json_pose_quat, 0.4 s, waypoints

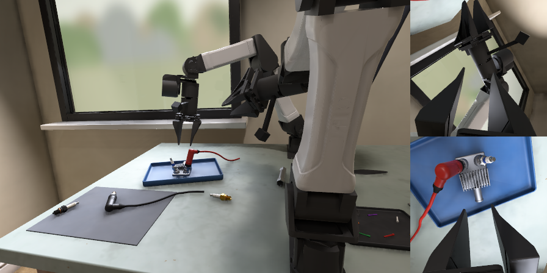R 412 -30 94, 10 11 -99, 95 28 13, 36. L 250 6 204, 90 -39 -18, 40 60 69, 39. Camera 108 594 263, 34 -91 -22, -94 -34 -5
{"right": {"position": [0.412, -0.030, 0.094], "rotation": [0.009, 0.596, 0.799, 0.073], "gripper": 0.036}, "left": {"position": [0.250, 0.006, 0.204], "rotation": [0.629, 0.431, 0.636, 0.118], "gripper": 0.039}}

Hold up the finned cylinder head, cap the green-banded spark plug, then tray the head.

{"right": {"position": [0.409, -0.032, 0.117], "rotation": [0.008, 0.597, 0.799, 0.071]}, "left": {"rotation": [0.629, 0.431, 0.636, 0.119]}}
